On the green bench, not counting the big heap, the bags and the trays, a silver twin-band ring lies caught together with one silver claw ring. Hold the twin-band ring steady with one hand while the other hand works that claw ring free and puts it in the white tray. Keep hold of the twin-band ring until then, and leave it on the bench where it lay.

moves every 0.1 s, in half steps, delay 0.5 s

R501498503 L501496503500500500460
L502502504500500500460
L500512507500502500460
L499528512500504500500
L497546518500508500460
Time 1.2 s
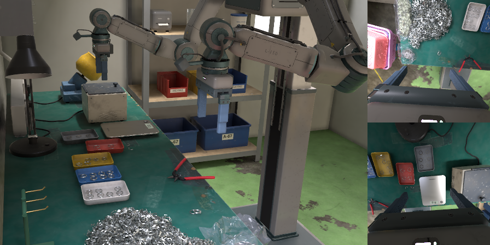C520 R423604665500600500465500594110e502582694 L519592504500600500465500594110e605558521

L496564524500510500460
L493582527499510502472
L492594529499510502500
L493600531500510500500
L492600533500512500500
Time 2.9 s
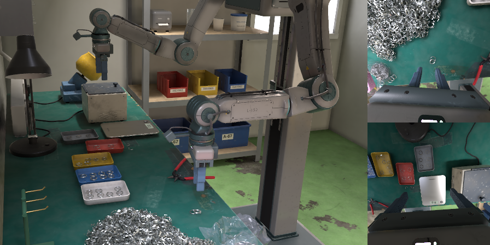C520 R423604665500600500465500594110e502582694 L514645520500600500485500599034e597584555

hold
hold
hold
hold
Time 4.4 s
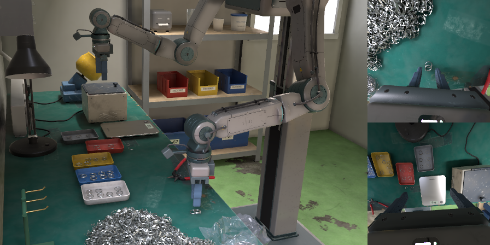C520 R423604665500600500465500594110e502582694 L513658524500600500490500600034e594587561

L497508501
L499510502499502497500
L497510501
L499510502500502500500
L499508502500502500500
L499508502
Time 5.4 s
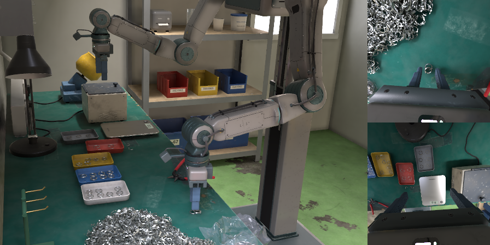C520 R423604665500600500465500594110e502582694 L512661523501600500491500600034e592588562

L500506500
L502504501
L502502501
hold
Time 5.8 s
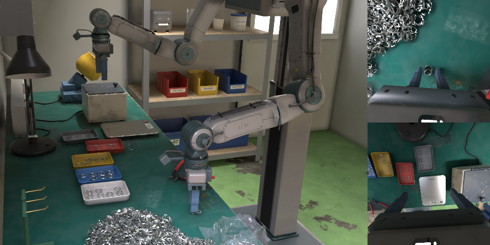C520 R423604665500600500465500594110e502582694 L512663523501600500492500600034e591588562

L502500501
L502500501
L502502501
hold
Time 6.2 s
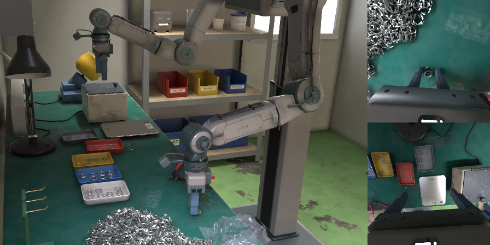C520 R423604665500600500465500594110e502582694 L511664523501600500492500600034e590588563

L501500503
L501500503
L502502501
hold
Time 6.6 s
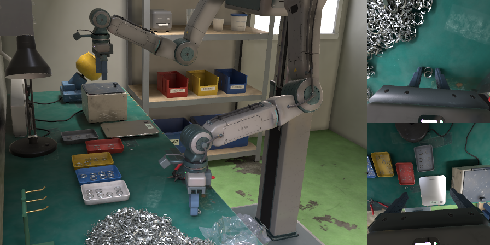C520 R423604665500600500465500594110e502582694 L511665523501600500492500600034e590588563

L502502501
hold
hold
L502498501
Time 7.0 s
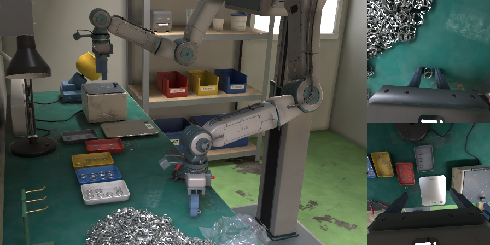C520 R423604665500600500465500594110e502582694 L511666523501600500492500600034e590588563

hold
hold
hold
hold
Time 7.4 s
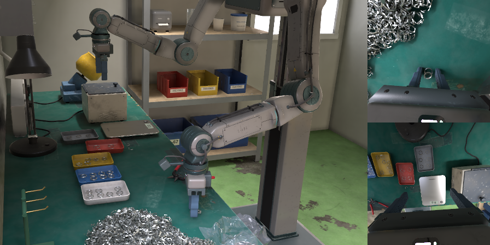C520 R423604665500600500465500594110e502582694 L511666523500600500492500600034e589588563

hold
L499498502
L497498501
hold
hold
hold
L499498502500502500497
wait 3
L502498501500500500497
hold
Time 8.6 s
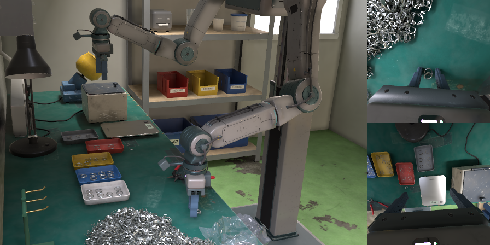C520 R423604665500600500465500594110e502582694 L511666523501600500492500600034e589588563

L502498501500500500497
hold
L502498501500500500497
hold
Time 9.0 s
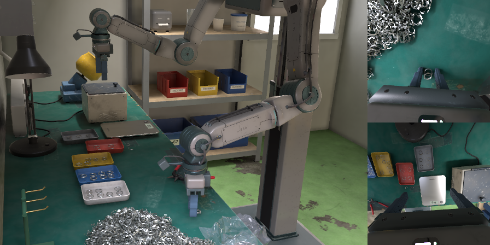C520 R423604665500600500465500594110e502582694 L511666523501600500493500600027e589588563

L502498501500500500497
hold
hold
hold
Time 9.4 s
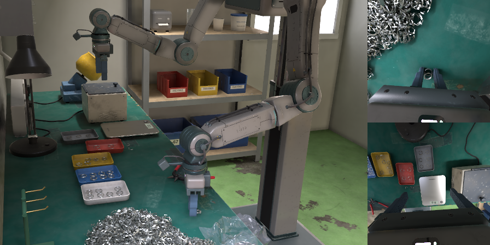C520 R423604665500600500465500594110e502582694 L511666523501600500493500600024e589588563

L502492501500500500495
L502484501
L500476500499500502504
L500472500
L502468501
L502468501
L501470503
